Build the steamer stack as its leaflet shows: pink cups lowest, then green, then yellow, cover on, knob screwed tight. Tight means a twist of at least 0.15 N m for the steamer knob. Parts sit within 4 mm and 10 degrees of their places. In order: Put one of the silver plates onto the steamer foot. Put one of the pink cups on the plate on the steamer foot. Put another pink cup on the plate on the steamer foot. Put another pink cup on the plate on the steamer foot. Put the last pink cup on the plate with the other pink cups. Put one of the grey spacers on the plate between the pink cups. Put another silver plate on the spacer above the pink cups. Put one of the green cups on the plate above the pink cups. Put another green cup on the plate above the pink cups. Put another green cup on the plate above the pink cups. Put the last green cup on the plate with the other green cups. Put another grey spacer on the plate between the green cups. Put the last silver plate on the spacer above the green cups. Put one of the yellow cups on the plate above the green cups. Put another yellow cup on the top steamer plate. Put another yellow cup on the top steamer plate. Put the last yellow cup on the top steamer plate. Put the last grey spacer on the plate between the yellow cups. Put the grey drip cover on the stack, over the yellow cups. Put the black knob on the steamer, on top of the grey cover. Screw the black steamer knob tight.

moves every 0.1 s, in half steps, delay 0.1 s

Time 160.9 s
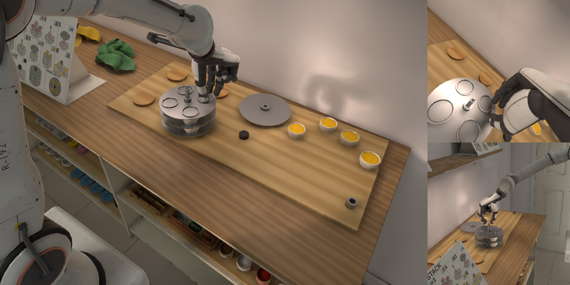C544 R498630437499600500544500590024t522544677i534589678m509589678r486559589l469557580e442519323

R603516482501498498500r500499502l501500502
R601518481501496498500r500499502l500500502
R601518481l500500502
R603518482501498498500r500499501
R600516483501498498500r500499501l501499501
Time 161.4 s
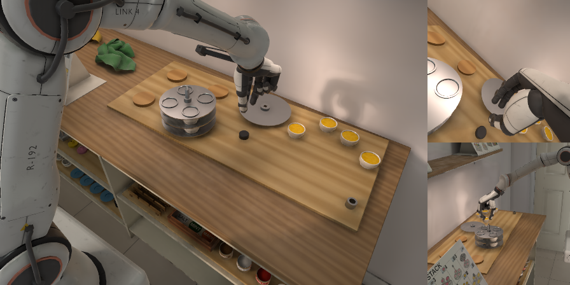C544 R530636432499600500541501591024t522544677i534589678m509589678r486558593l469556583e458526331

R603516482501496498500l501499501
R600518483l501499501
R598522482502498496500
R588522486
R576522486501500498500
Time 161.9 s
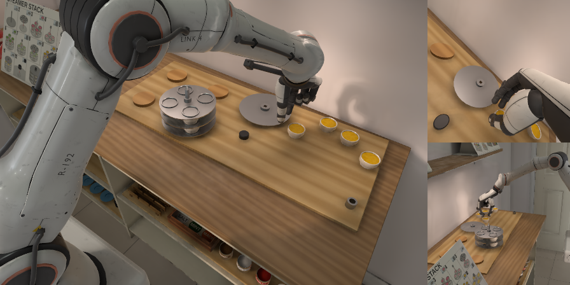C544 R557642428499600500538501592024t522544677i534589678m509589678r486557594l470555584e475537336

R551522492
R528520494
R510510498
hold
hold
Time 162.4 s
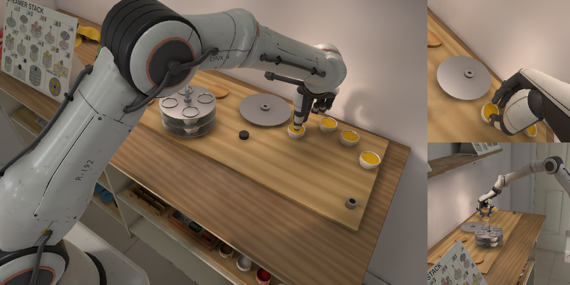C544 R565646426499600500538500592024t522544677i534589678m509589678r486557594l470555584e480542337

hold
hold
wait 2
R496496500
hold
R498498499
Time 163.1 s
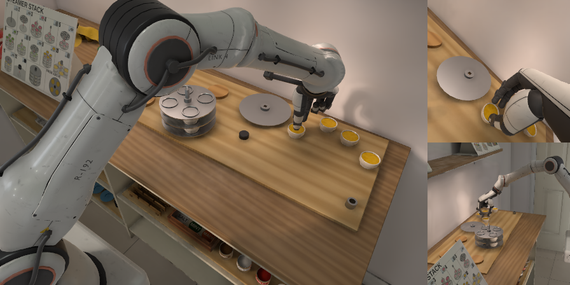C544 R564646427500600500539500592024t522544677i534589678m509589678r486557594l470555584e480541337

hold
hold
R498504499t500494500i500506500m500506500
R498512499t500489500i500511500m500511500
R498518499t500485500i500515500m500515500
R499516497t500487500i500512500m500512500
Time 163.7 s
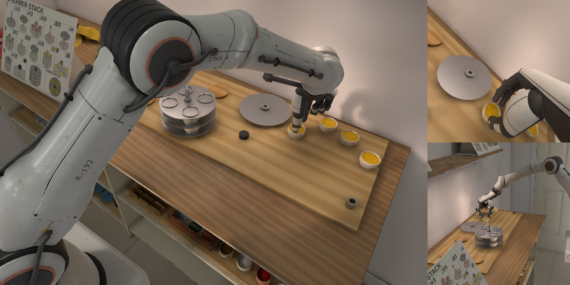C544 R564649427500600500539500592046t522533677i534600678m509600678r486557594l470555584e480542338

R499516497
R499516497i500503500
R498516499
R498514499
R498514499
